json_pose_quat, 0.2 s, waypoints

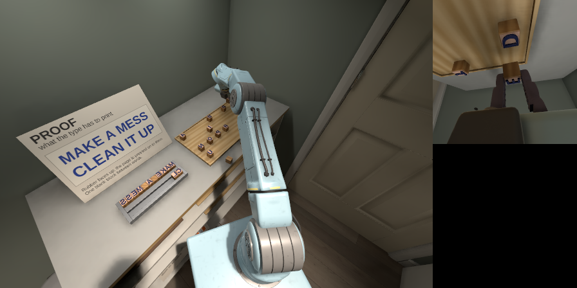R 787 -179 77, 22 -35 -91, 84 53 0, 25. Head -18 49. Camera 15 160 645, 63 -21 -75, -31 -95 0
{"arm": {"position": [0.787, -0.179, 0.077], "rotation": [0.186, 0.471, 0.856, -0.104], "gripper": 0.025}, "head": [-0.320, 0.851]}

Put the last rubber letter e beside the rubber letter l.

{"arm": {"position": [0.723, -0.113, 0.089], "rotation": [0.185, 0.471, 0.856, -0.105], "gripper": 0.000}, "head": [-0.316, 0.851]}
